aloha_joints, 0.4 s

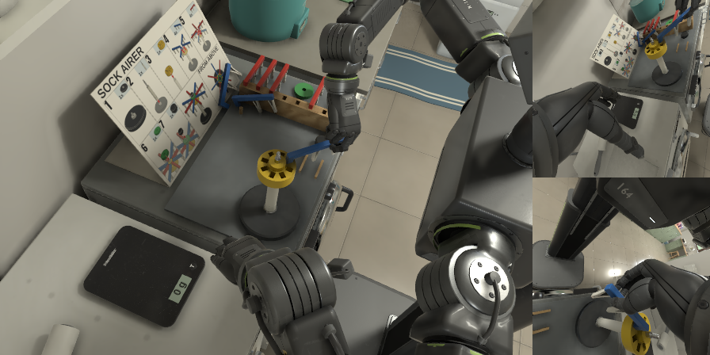R joints 104 48 -97 129 123 -63 -69, 326 -67 247, 20 7 -98, -75 66 -10, 7, tips 13 29 104, 19 49 105, 4 49 105, -9 36 47, -17 33 44. L joints 102 96 -70 134 108 -81 7, 337 306 343, -6 5 -100, -82 57 8, 81, tips 13 10 103, 18 -89 104, 3 -90 105, -11 -90 102, -24 -88 86. Torso joints 785. Base. Camera 264 512 939, 18 -52 -83, -91 -42 7
[1.779, 1.682, -1.222, 2.344, 1.888, -1.417, 0.117, 1.00, 0.013, 0.010, 0.103, 0.018, -0.089, 0.104, 0.003, -0.090, 0.105, -0.011, -0.090, 0.102, -0.024, -0.088, 0.086, 1.813, 0.833, -1.698, 2.253, 2.143, -1.102, -1.198, 0.09, 0.013, 0.029, 0.104, 0.019, 0.049, 0.105, 0.004, 0.049, 0.105, -0.009, 0.036, 0.047, -0.017, 0.033, 0.044, 0.785, 0.000, 0.000, 0.000]

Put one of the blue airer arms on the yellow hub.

[1.779, 1.683, -1.222, 2.344, 1.888, -1.417, 0.116, 1.00, 0.013, 0.010, 0.103, 0.018, -0.089, 0.104, 0.003, -0.090, 0.105, -0.011, -0.090, 0.102, -0.024, -0.088, 0.086, 1.699, 0.919, -1.690, 2.246, 2.171, -1.037, -1.334, 0.00, 0.015, 0.043, 0.100, 0.019, 0.042, 0.103, 0.004, 0.042, 0.102, -0.009, 0.036, 0.046, -0.017, 0.034, 0.045, 0.785, 0.000, 0.000, 0.000]
